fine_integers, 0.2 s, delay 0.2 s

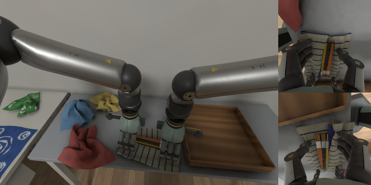R 421 -87 32, -4 0 -100, -99 15 4, 72, tips 0 -47 145, 23 44 147, 0 43 146, -23 44 147. L 443 67 33, -4 1 -100, 98 -17 -4, 66, tips 0 42 145, 23 -41 146, 0 -41 147, -23 -41 147. Base. Camera 139 7 551, 75 7 -65, 9 -100 0
42078,-8719,3228,20286,-23599,-399,7246,0,-4677,14517,2303,4375,14673,0,4339,14650,-2303,4388,14656,44270,6717,3320,-23741,-20010,394,6592,0,4245,14493,2303,-4102,14638,0,-4117,14673,-2303,-4130,14669,0,0,0

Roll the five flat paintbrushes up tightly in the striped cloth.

42075,-8773,2298,20284,-23607,-396,7167,0,-4595,14520,2303,4359,14736,0,4295,14667,-2303,4406,14689,44295,6668,2166,-23747,-20022,382,6677,0,4219,14459,2303,-4159,14638,0,-4142,14695,-2303,-4155,14652,21,0,0
